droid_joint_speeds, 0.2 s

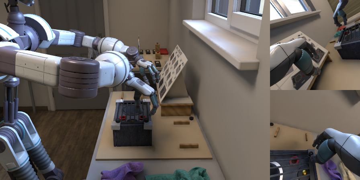R joints 100 36 -102 119 47 -95 113, 631 -83 1047, 3 -2 -100, 88 -48 4, 37, tips 21 30 153, 33 87 154, 9 87 154. L joints 59 74 -62 99 134 -27 -65, 681 356 1034, 32 -35 -88, -58 67 -47, 58, tips 22 -18 153, 34 -97 155, 9 -97 155. Torso joints 551. Base. Camera 607 -1193 1588, -2 93 -37, 100 1 -3

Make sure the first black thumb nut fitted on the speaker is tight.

[0.02, 0.26, -0.08, 0.31, -0.24, 0.46, -0.55, 0.75, 0.004, 0.024, -0.005, 0.000, -0.005, 0.000, -0.001, -0.013, -0.005, 0.01, 0.01, -0.01, 0.02, -0.02, 0.01, 0.02, 0.51, 0.000, 0.000, 0.000, 0.000, 0.000, 0.000, 0.000, 0.000, 0.000, 0.000, 0.000, 0.000, 0.00]
